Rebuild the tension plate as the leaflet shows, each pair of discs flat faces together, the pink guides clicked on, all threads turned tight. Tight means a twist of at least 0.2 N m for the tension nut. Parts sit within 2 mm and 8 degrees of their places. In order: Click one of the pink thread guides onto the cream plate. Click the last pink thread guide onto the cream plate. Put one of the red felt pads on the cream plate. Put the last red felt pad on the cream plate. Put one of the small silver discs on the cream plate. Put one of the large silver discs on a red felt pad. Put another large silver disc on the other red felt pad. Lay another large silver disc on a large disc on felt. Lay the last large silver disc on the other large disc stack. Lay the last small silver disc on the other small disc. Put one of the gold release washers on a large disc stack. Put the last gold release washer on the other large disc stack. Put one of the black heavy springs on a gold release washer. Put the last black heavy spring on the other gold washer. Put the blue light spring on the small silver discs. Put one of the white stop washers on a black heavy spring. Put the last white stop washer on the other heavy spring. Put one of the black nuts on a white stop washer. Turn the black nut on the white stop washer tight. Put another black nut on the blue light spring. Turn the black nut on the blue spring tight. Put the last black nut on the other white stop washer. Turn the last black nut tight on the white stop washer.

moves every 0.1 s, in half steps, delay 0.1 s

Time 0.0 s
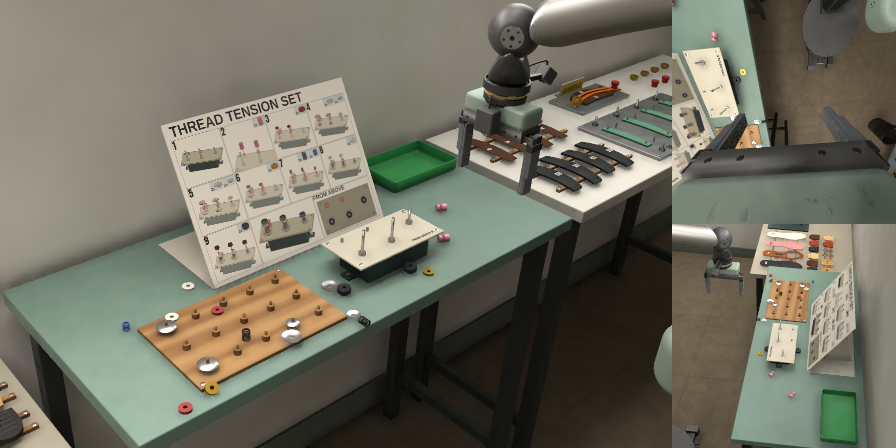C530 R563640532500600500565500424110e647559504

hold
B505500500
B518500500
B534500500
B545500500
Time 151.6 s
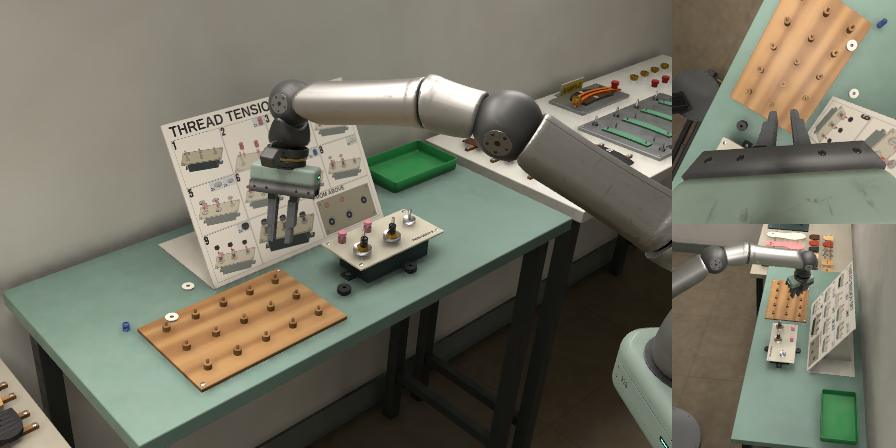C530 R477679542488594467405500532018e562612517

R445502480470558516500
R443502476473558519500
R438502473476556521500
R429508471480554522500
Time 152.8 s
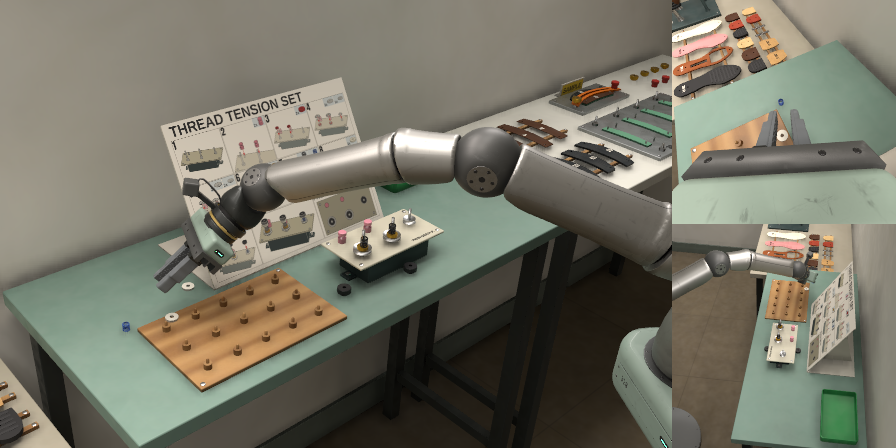C530 R427690522426563479473501596018e553626507

R434528472500522512500
R455524480502514510500
R476518492501508506500
R491514498
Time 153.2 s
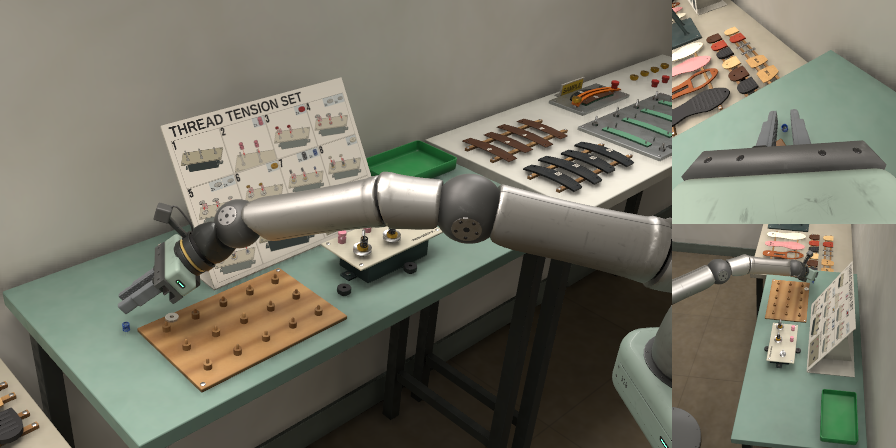C530 R417696517420558488485500599018e549639502

R498508500
hold
hold
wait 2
R502514500
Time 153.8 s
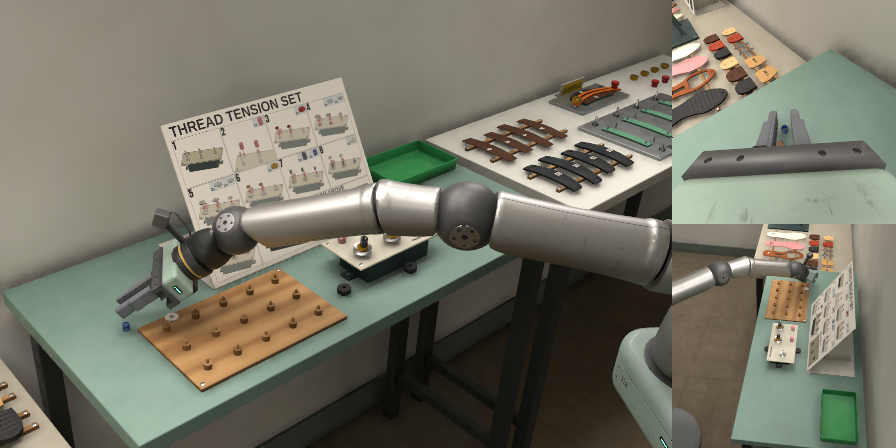C530 R417697517420558488485500599018e549640502

R504526497
R504532499
R502528500
R500520500
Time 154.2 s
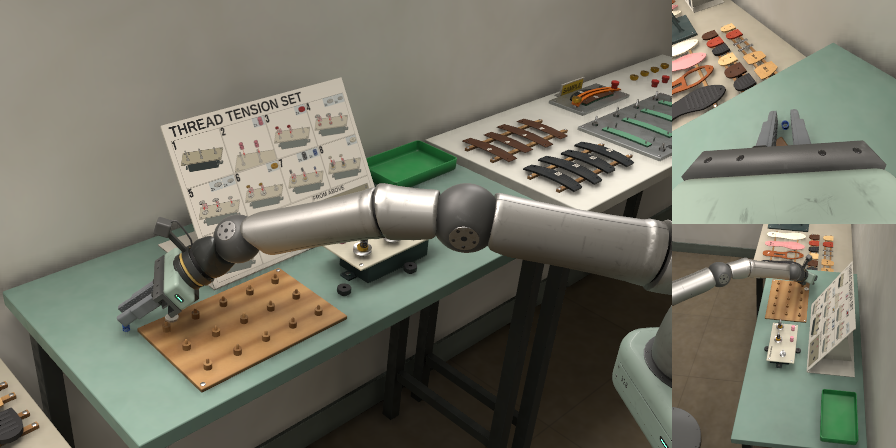C530 R417702517420558488485500599018e549643502

R500512500
hold
R500502500
R500500500500500500490
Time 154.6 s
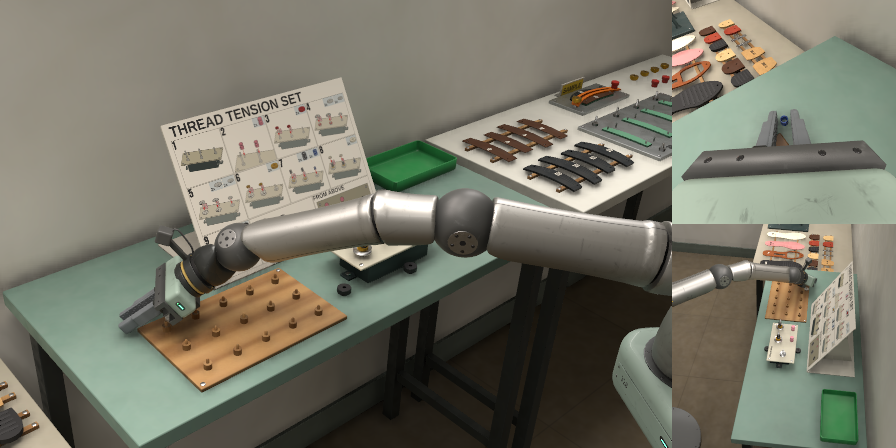C530 R417704517420558488485500599018e548644503

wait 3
R500500500500500500497
hold
hold
R502482502500498500500
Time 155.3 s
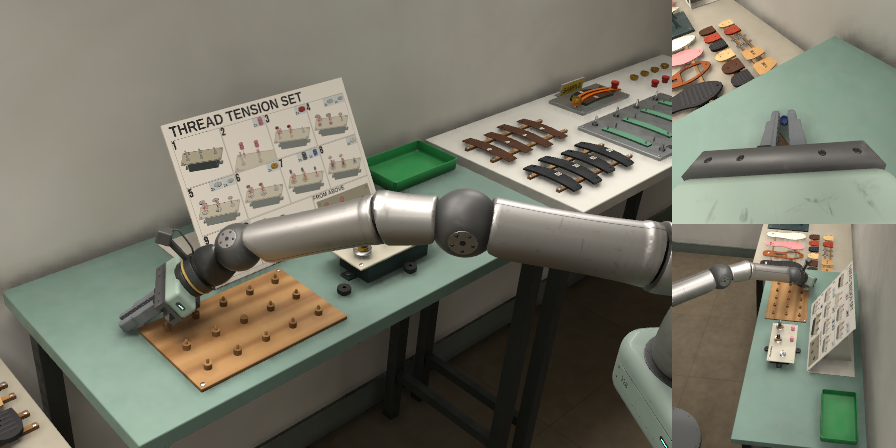C530 R417704517420558488485500599011e548644503

R512468508500496500500
R535468522500492500500
R559476533500484500500
R576480545500480500500
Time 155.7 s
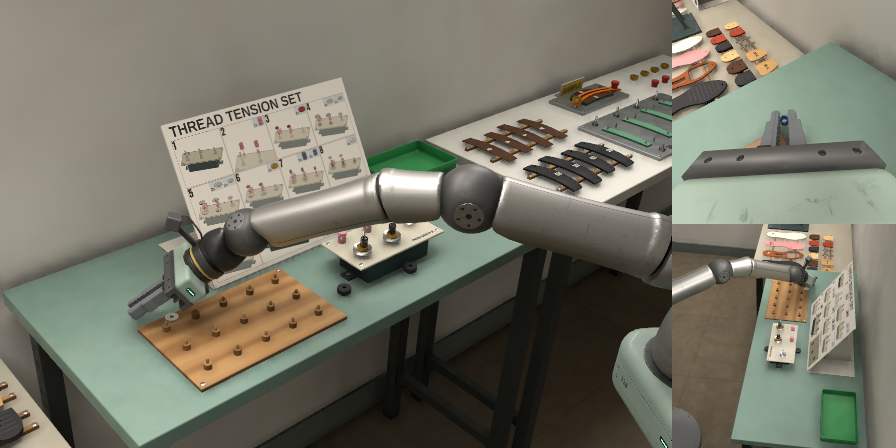C530 R423699520420558484481500598011e550635505

R584482547500478500500
R586484547500476498500
R587484549500476498500
R585484551500476500500
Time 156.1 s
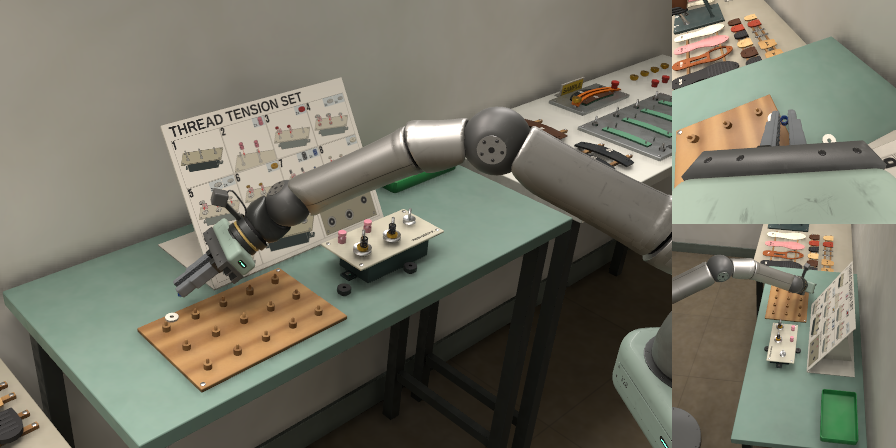C530 R441695530424558472465499594011e560619520

R587484553498476500500
R587486553498476498500e538472538
R587486551500476498500
R587486551500476498500
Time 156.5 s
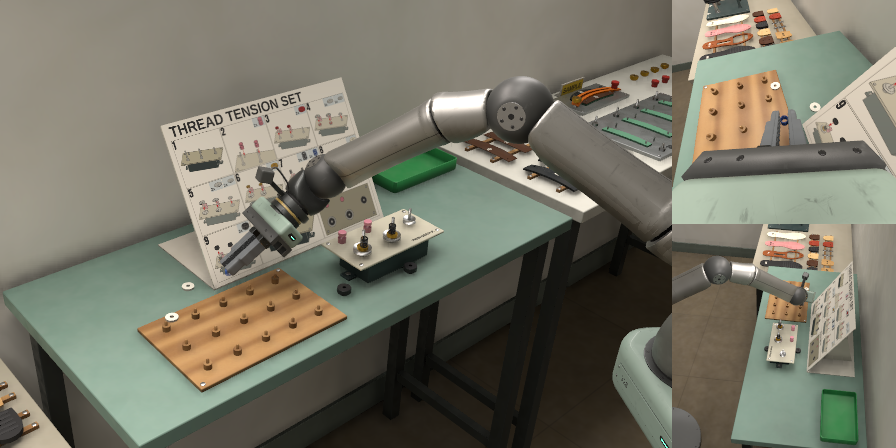C530 R462691542431558457447499585011e571609533

R587484553500476498500
R585486553500476500500
R585484553500476500500
R587486553500478498500
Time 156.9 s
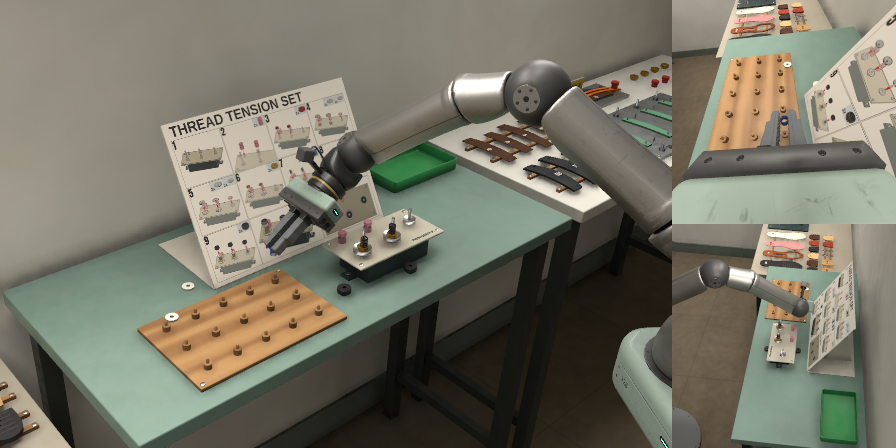C530 R481687554439558446433499574011e580606540

R587486551500478498500
R587486551500476498500
R585484553500476500500
R585484551500476500500
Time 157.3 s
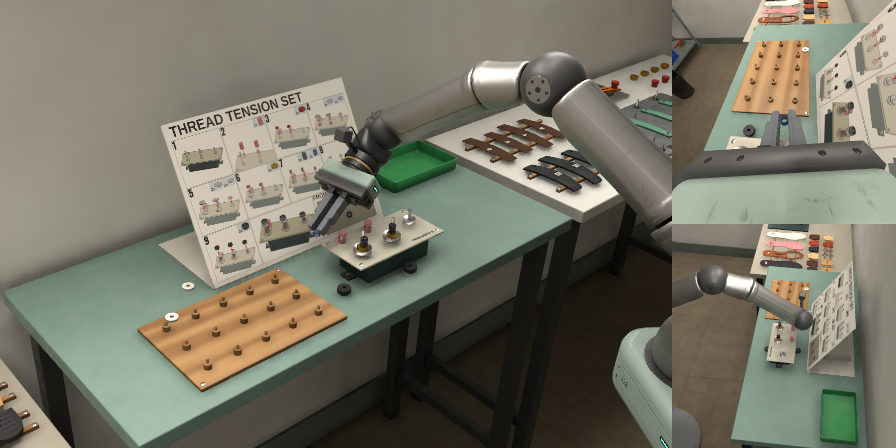C530 R500683565450558436421499562011e587606547

R587484549500476498500
R585484549500476498500
R585486551500478500500
R585486551500478500500
